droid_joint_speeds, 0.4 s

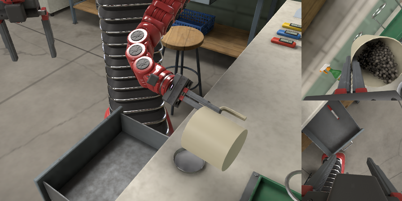R joints 60 38 -27 4 20 -39 2, 645 -322 498, 0 0 -100, 0 -100 0, 80. L joints 9 22 -23 -1 -112 -26 -113, 816 96 389, 81 59 -4, 39 -58 -71, 3. Torso joints 751. Camera 1273 -144 840, -75 13 -64, 18 98 0

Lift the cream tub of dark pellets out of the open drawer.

[0.00, 0.00, 0.00, 0.00, 0.00, 0.00, 0.00, 0.00, 0.00, 0.00, 0.00, 0.00, 0.00, 0.00, 0.00, 1.00, 0.000]
